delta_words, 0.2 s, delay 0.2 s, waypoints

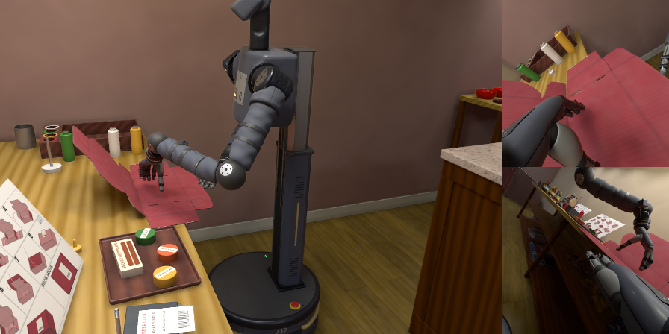R -125 778 1628, -16 89 -42, -32 -45 -83, 29, tips 56 104 74, 26 144 97, 5 153 102, -18 145 97, -39 123 85. L -344 660 1466, 0 100 0, 50 0 -87, 96, tips 15 12 123, 21 -106 124, 4 -106 125, -13 -107 121, -28 -103 103. Base. Camera 1480, 1 37 93, 100 -2 0

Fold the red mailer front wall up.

R left 22 up 4 near 19 close 1t500500500i500500500m500499500r500500500 L down 37 tipaway 0t500500500i500501500m500500500r500501500l500499500 B500500500
